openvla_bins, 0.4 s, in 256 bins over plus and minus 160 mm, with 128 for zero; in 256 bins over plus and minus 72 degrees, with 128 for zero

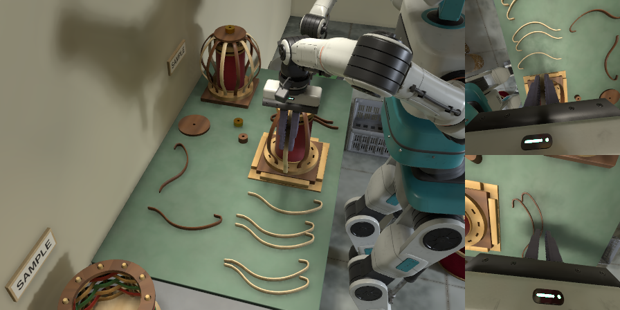R 234 -184 1520, 1 74 68, 26 -65 71, 14. L 137 -28 1166, -1 76 65, -96 -18 20, 11. Base. Camera 958, -1 -73 -68

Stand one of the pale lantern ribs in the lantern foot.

129 146 144 128 128 128 23 133 116 146 127 128 128 0 128 128 128
